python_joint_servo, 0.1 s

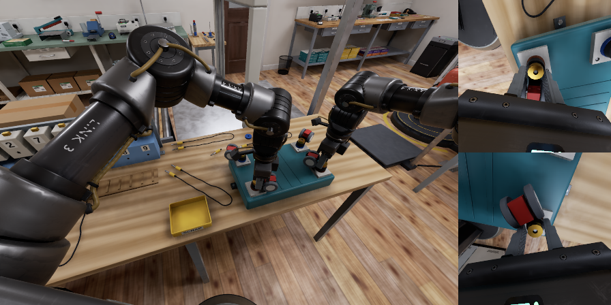R joints 102 21 -118 70 -72 19 -95, 631 -258 108, 0 0 -100, 81 -59 0, 32. L joints 107 -8 -118 86 -61 19 94, 506 -28 109, 0 0 -100, 100 -1 0, 32. Torso joints 703. Base. Camera 131 13 602, 70 11 -70, 16 -99 0
right.servo_j([1.781, 0.371, -2.057, 1.215, -1.253, 0.327, -1.659])
right.gripper.move(0.032)
left.servo_j([1.876, -0.138, -2.053, 1.498, -1.070, 0.334, 1.639])
left.gripper.move(0.032)
torso.move(0.703)
base.move(0.000, 0.000, 0.000)

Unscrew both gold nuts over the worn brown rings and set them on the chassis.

right.servo_j([1.768, 0.373, -2.030, 1.189, -1.277, 0.317, -1.164])
left.servo_j([1.928, -0.153, -2.132, 1.538, -0.965, 0.367, 1.182])
torso.move(0.702)
